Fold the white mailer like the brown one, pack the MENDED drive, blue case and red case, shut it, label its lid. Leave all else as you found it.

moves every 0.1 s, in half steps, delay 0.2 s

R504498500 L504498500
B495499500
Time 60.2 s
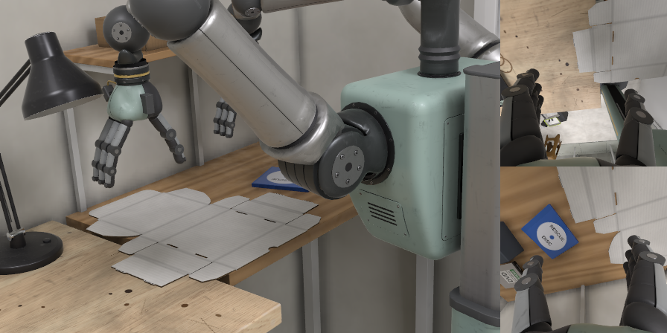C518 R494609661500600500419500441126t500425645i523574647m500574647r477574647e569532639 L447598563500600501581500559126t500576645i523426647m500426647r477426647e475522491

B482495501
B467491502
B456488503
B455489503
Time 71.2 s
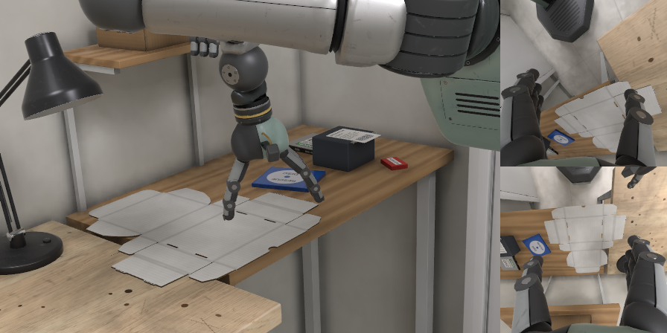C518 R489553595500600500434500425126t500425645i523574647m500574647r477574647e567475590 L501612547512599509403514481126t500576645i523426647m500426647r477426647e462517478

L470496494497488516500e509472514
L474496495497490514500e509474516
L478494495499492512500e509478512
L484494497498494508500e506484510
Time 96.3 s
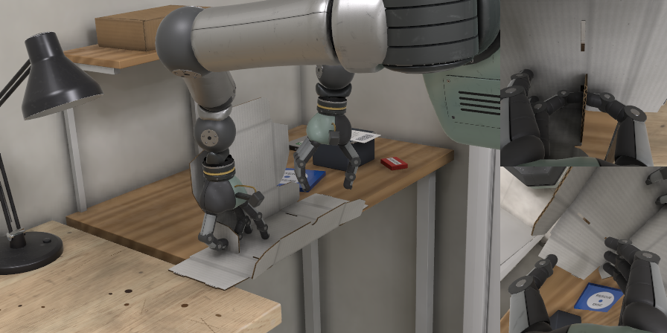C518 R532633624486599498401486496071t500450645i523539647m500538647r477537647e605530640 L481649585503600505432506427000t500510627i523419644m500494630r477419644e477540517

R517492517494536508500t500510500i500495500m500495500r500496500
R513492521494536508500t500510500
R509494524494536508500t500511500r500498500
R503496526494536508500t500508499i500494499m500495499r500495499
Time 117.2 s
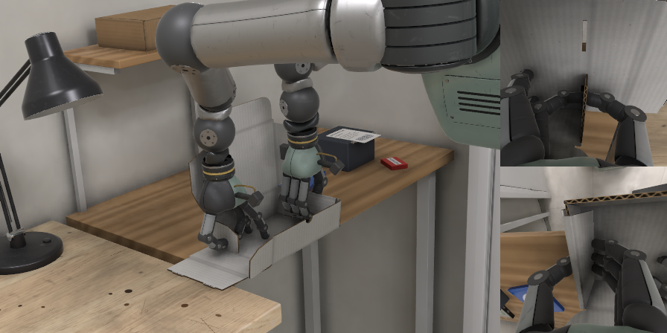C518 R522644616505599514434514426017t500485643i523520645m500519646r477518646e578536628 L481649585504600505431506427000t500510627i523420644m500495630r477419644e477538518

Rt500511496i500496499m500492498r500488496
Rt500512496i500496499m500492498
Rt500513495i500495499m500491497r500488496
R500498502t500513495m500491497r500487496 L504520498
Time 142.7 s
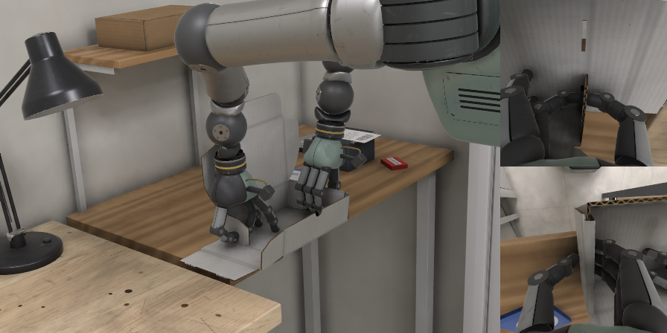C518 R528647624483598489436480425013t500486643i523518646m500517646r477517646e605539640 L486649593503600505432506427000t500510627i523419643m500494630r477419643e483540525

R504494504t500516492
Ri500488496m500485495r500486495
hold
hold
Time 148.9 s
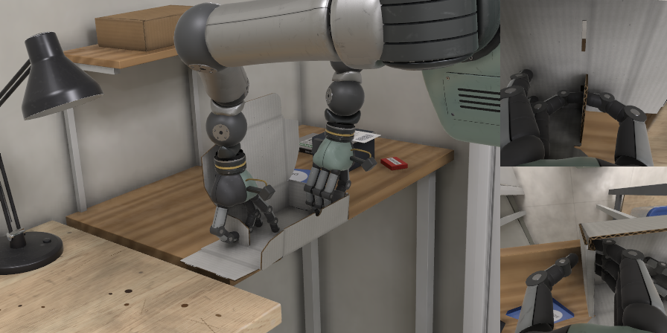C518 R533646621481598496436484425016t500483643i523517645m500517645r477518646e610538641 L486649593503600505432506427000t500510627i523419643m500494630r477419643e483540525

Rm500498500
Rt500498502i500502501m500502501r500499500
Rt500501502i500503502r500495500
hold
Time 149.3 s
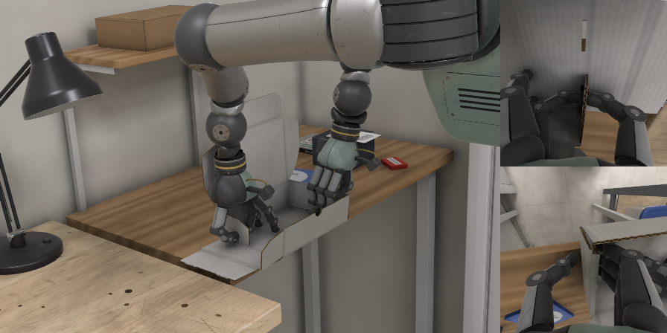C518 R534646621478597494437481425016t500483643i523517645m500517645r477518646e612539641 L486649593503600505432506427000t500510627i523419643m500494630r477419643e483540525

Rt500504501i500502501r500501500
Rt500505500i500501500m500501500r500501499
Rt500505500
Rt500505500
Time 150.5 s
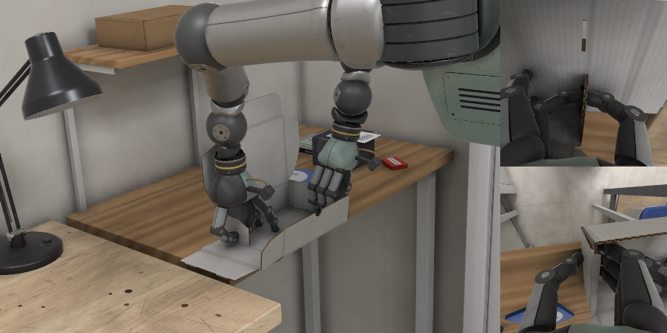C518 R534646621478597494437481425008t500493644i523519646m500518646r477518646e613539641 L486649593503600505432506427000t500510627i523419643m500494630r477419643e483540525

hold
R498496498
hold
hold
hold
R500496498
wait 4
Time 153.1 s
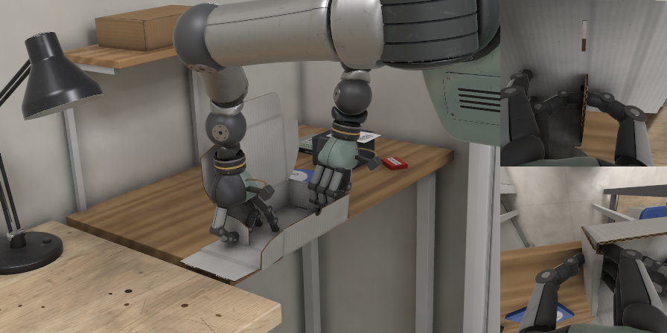C518 R534646621478597494437481425004t500494643i523516645m500516646r477515646e613538641 L486649593504600505432506427000t500510627i523419643m500495630r477419643e483540524

Lt500502500i500501500r500501500
Lt500502500i500502501m500499499r500502501
R500494496 Lt500506501m500495500
Lt500507501i500493496m500492500r500493496
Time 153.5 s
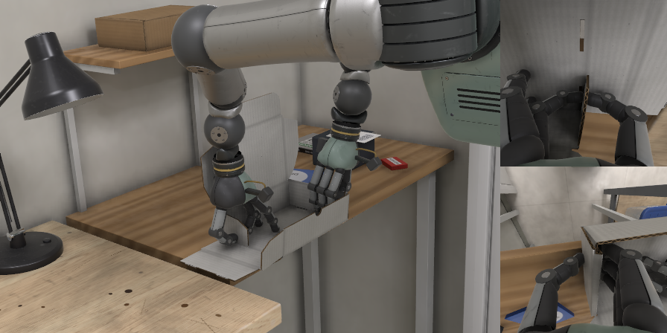C518 R534646621478597494437482425004t500494643i523516645m500515645r477515646e613538641 L485650593504600506432507427001t500511627i523416641m500493630r477416641e482540524

Li500487493m500493501r500488493
Lt500502501i500486491m500496501r500486491
L508500494496496504500t500499501i500489493m500499501r500489492
Rr500486494 L509478490502490504500i500490492r500490492
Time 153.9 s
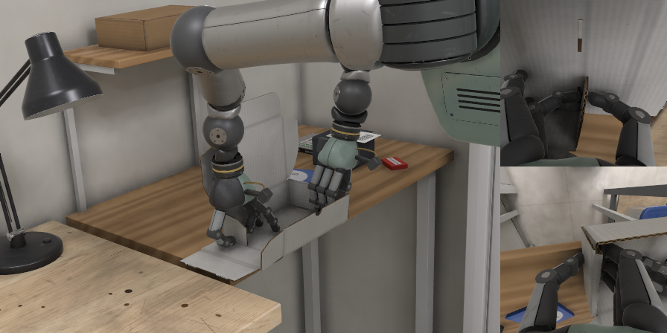C518 R534646621478597494437482425003t500494643i523516645m500515645r477515646e613538641 L485651592505600506432507427013t500517628i523410638m500487630r477410638e482541524

L511452479510484503500t500498501i500494494
L516426467518476501500i500498498r500497498
L520416461522472501500
L522416461522472501500e454462424
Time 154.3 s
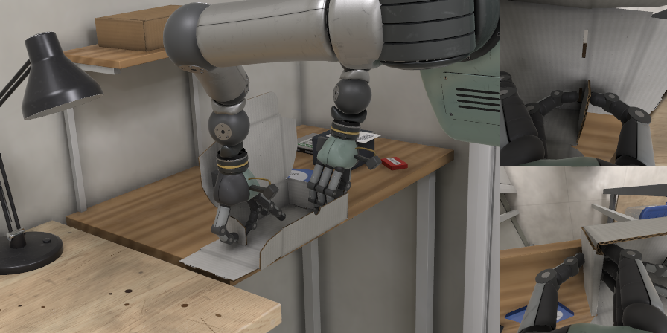C518 R534645621478597494437481425003t500494643i523516645m500515645r477515646e613538641 L487646591502600508437508423013t500516629i523397629m500486631r477397629e478538519

L519436471516478499500i500501501
L511464483508488500500
hold
hold
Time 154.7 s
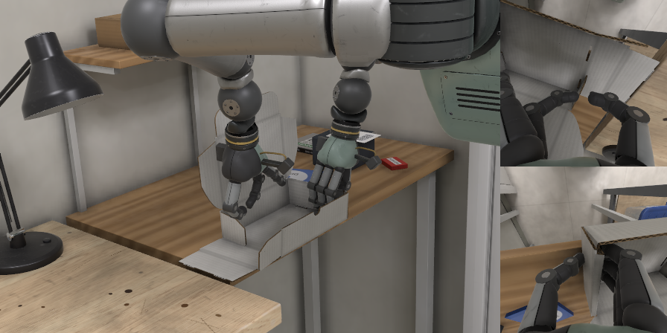C518 R534645621478597494437481425003t500494643i523516646m500515645r477515646e613538641 L491629584499597523453520414012t500516629i523397629m500486631r477398630e468530503

L500500498
hold
R502498496500500500500
Lt500502503i500501501m500498502r500500499
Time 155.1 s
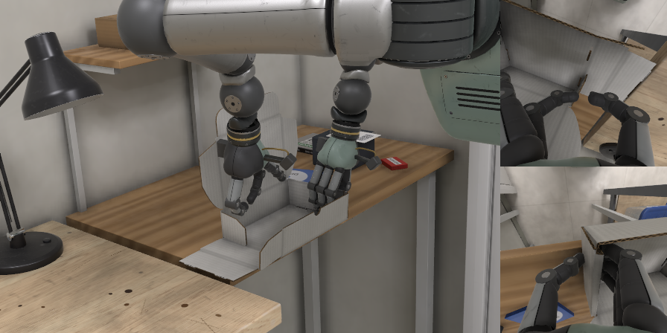C518 R534645621478597494437481425003t500494643i523516646m500515645r477515646e613538641 L491628584498597524454520414012t500516629i523397629m500486631r477398630e468530502

R500498498 Lt500515512i500508506m500486511r500507505
Lt500533518i500518513m500464518r500512509
Lt500549515i500524515m500451514r500518511
Lt500546507i500522512m500455505r500519509
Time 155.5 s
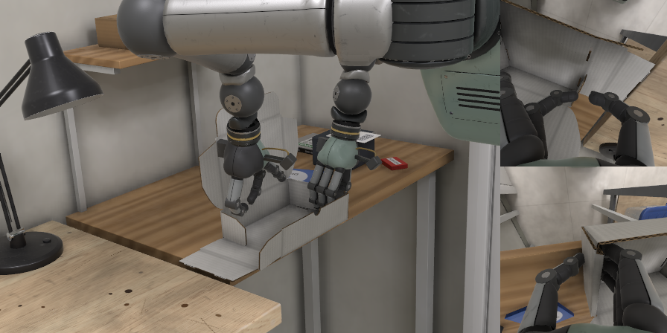C518 R534645621479597494437481425003t500494643i523516646m500515645r477515646e613538641 L491628583498597524454520414018t500518632i523399630m500483634r477402633e468530502

Lt500534499
Lm500486497
Rt500521488 Lt500508497
hold
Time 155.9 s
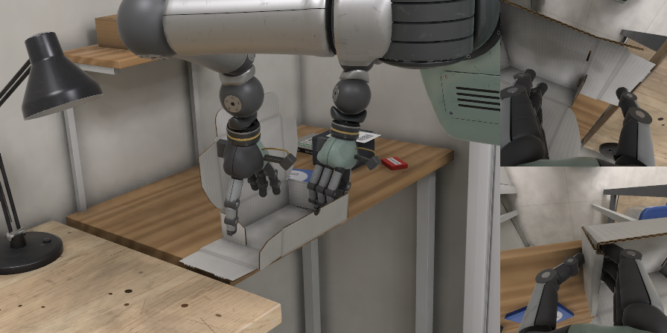C518 R534645621479597494437481425003t500494643i523516646m500515645r477515646e613538641 L491628583498597524454520414119t500568648i523424646m500431648r477425647e468530502

L504498504502502498500t500499499i500504500m500504500r500503500
L509494516502506498500t500495499i500508500m500508500r500507500
L513494525502508498500t500491500i500510500m500510500r500510500
L515494529502508496500t500490500i500510500m500510500r500510500
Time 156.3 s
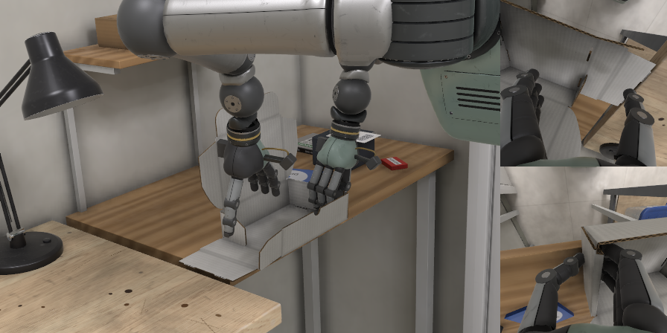C518 R534645621479597494437481425003t500494643i523516646m500515645r477515646e613538641 L491628584499597524454521414126t500574645i523427647m500427647r477427646e468530502

L515494527504510496500t500490500i500510500m500510500r500510500
L513492527504510496500t500492500i500511500m500511500r500511500
L515492527504510496500t500494500i500512500m500511500r500511500
L513492525504510496500t500494500i500512500m500511500r500512500
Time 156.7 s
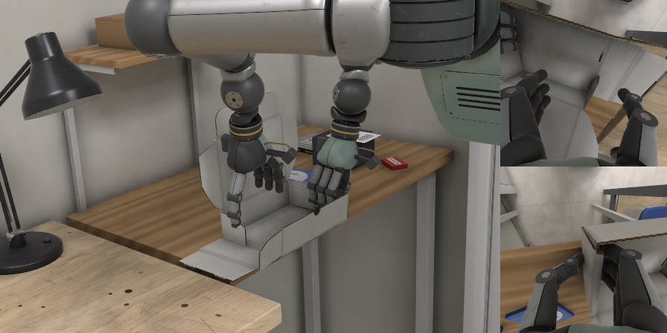C518 R534645621478597494437481425003t500494643i523516646m500515645r477515646e613538641 L494627590503597526449524417106t500563645i523439647m500440647r477439647e470530506

L513494525502510496500t500493499i500512500m500512500r500512500
L515494527502508496500t500492499i500512500m500512500r500512500
L515492527504508496500t500492499i500512500m500512500r500512500
L513492527504510496500t500491500i500512500m500511500r500512500
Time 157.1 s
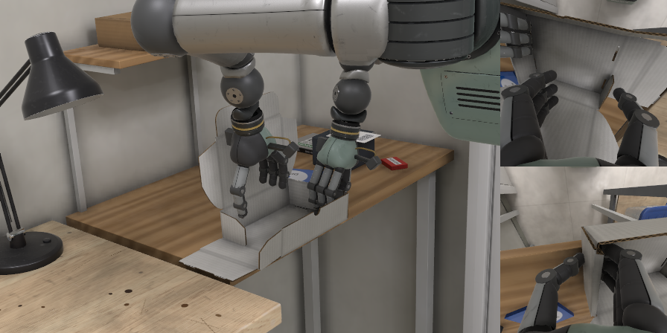C518 R534645621479597494437481425003t500494643i523516646m500515645r477515646e613538641 L497626596508596527443527422086t500556646i523453647m500453647r477453647e472531510

L513494525504510496500t500490500i500512500m500512500r500512500
L515494525504510496500t500489500i500512500m500512500r500512500
L515494525504510496500t500490500i500512500m500512500r500512500e515498523
L515496527504508496500t500490500i500505500m500506500r500505500
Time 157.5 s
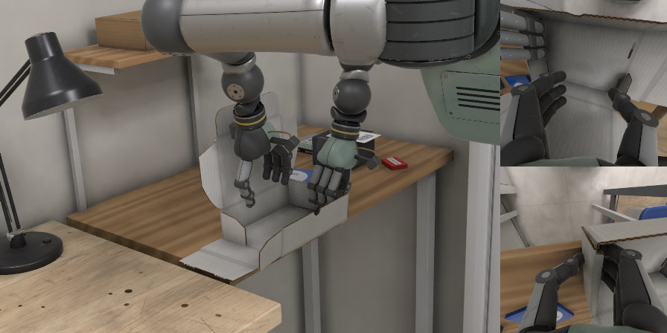C518 R534645621479597494437481425003t500494643i523516646m500515645r477515646e613538641 L500625603513595528439530427063t500547645i523467647m500466647r477467647e474531514

L517498527504506496500t500489500i500505500m500506500r500505500
L517502523504502496500t500488500i500504500m500504500r500504500
L519502523506502496500t500488500
L519504523506500496500t500494500i500501500m500501500r500501500
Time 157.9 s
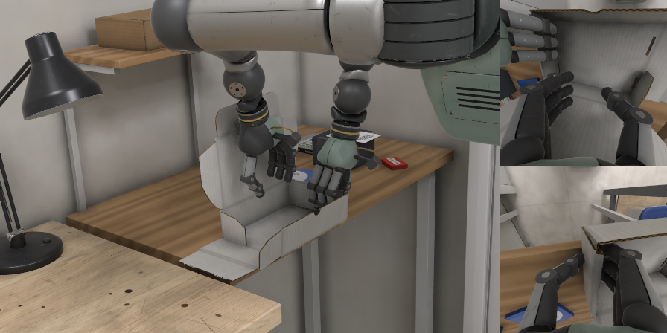C518 R534645621478597494437481425003t500494643i523516646m500515645r477515646e613538641 L504625610518594530436534431042t500536645i523476647m500477647r477476647e477531518

L521506521506500496500t500493498i500505499m500505499r500505499
L519506521506500496500t500499500i500501500m500501500r500501500
L519504523506500494500t500496500
L521506523506500494500t500493498i500502499m500503499r500503499
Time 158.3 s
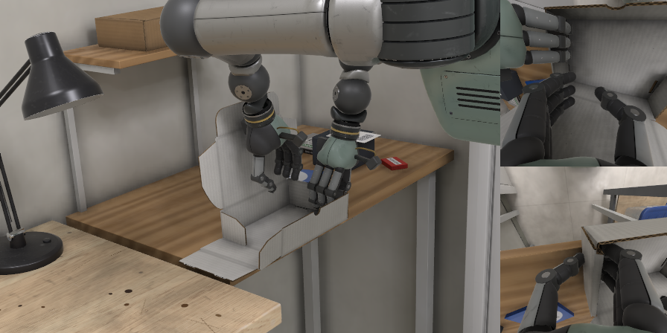C518 R534645621478597494437481425003t500494643i523516646m500515645r477515646e613538641 L508626615521592533436538433029t500526645i523480647m500480647r477480647e480534521

L521506521506500496500t500484495i500507498m500507498r500508498
L519506521506500496500t500499500i500499500m500499500r500499500
L519506519506500496500t500502502i500497501
L515506515m500495501
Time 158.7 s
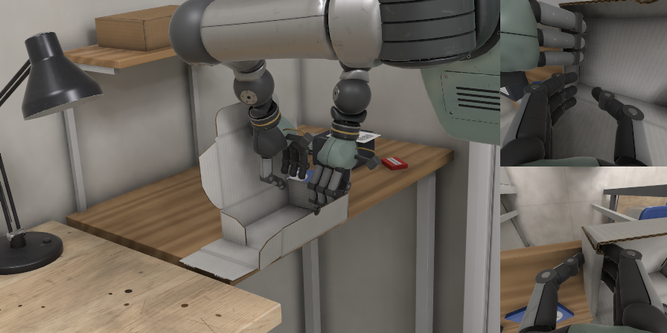C518 R534645621478597494437481425003t500494643i523516646m500515645r477515646e613538641 L512627621525590536438543435018t500519643i523483646m500484646r477483646e482538524

L513506511
L510508507
L510508505
L508508506
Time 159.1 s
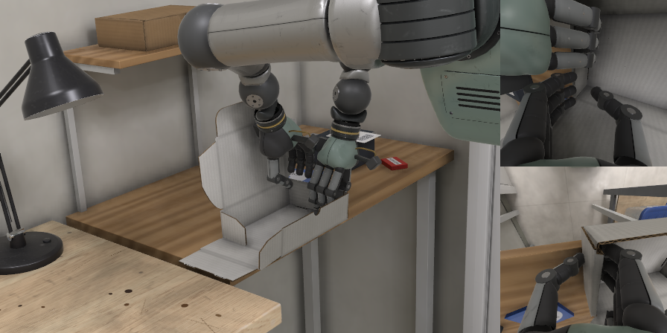C518 R534645621479597494437481425003t500494643i523516646m500515645r477515646e613538641 L515629625526588539439546436022t500521645i523481647m500481646r477481646e485540527

L508506504
Rt500520488m500486494r500485493
hold
hold
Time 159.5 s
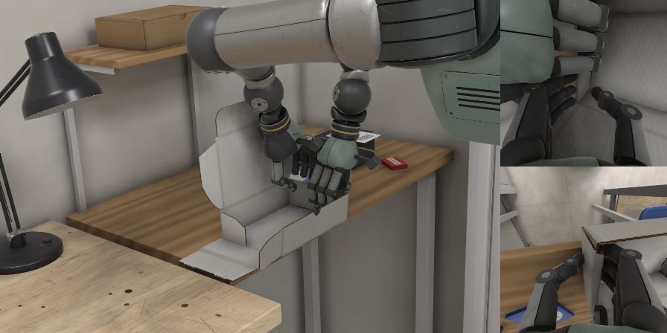C518 R534645621478597494437481425003t500494643i523516646m500515645r477515646e613538641 L517631627526588538439546436023t500521645i523481647m500480646r477481646e487541529

hold
hold
L498496496
hold
hold
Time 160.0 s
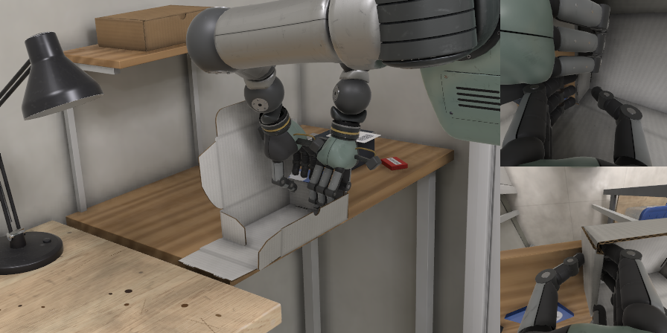C518 R534645621479597494437481425003t500494643i523516646m500515645r477515645e613538641 L517631627526588539439546436023t500521645i523481647m500480646r477481646e487542529

hold
L500512498
L500524498
L500524496e508510504
L500520494
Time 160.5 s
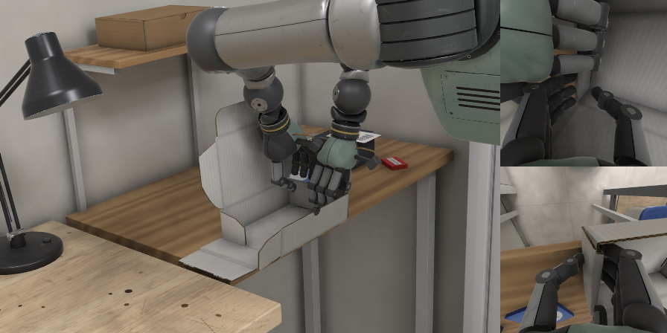C518 R534645621479597494437481425003t500494643i523516646m500515645r477515645e613538641 L517632627526588539439546436023t500521645i523481647m500480646r477481646e488542529

L500522494500500500500
L498526494i500503500
hold
Li500504500
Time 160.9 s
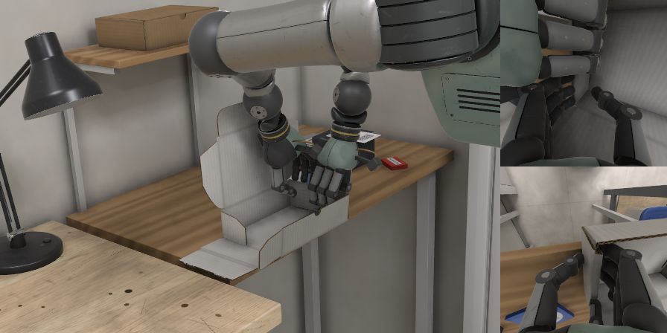C518 R534646621479598494437482425004t500494643i523516646m500515645r477514645e613539641 L517634628527588540439548437025t500521645i523477647m500479646r477480646e488543529

L500522494496500504500i500505500m500503501
Li500506500
Lm500504501
Li500506500m500504500r500501501
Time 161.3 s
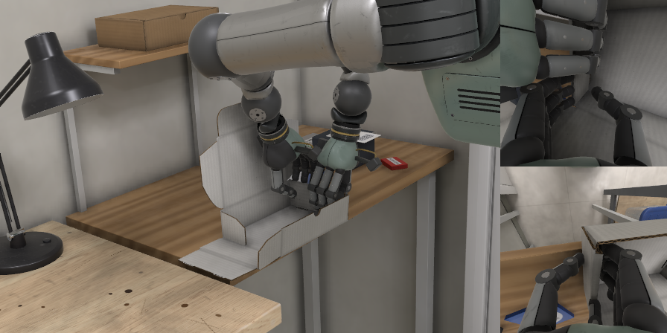C518 R534646621479598494437482425004t500494644i523516646m500515645r477514645e612539641 L517635628528587540439549437026t500521645i523477646m500478646r477479646e488544529

Rt500518490i500489496m500488495r500487494 Li500507500
Rt500512494i500493497m500491496r500490496 Lm500504500
R500494498t500508497i500495498m500494497r500493497 Li500507501m500504500
R500496498t500506498i500497499m500495498r500495498 Li500508500
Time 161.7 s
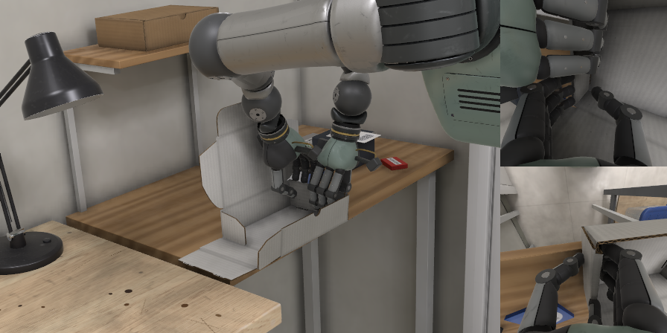C518 R534646621479598494437481425004t500494644i523516646m500515645r477514645e612539641 L517635628528587540439549437025t500521645i523478646m500479647r477480647e488544529

Rt500505498i500498499m500497498r500496498 Lm500504500r500501500
Rt500504498i500499500m500498499r500497499 Li500508500
R500498500t500504498i500499500 Lm500505500
Rt500503499m500498500r500498499 Li500509500
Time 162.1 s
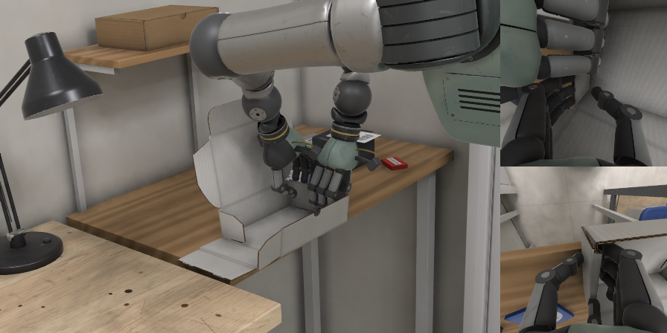C518 R534646621478597494437481425005t500492645i523516646m500515645r477515645e612539641 L517635628528587540439549437025t500521645i523478647m500479647r477480647e488544529

Ri500499500m500499500 L498524492m500505499
hold
Li500509499
Rr500498500 Li500510499
